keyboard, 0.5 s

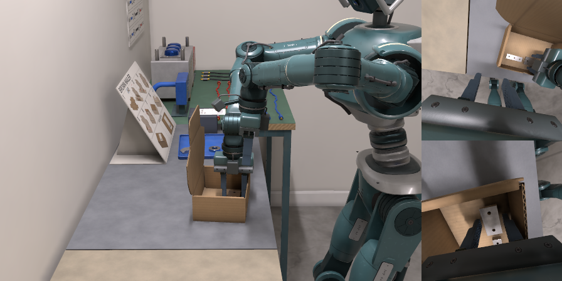R 56 709 1528, 0 100 0, 99 0 -12, 44. L 82 527 1351, -9 100 1, 11 0 99, 45. Base. Camera 727, -1 34 94, 100 2 0

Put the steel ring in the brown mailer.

R> a1 r86 w62 q13 z8
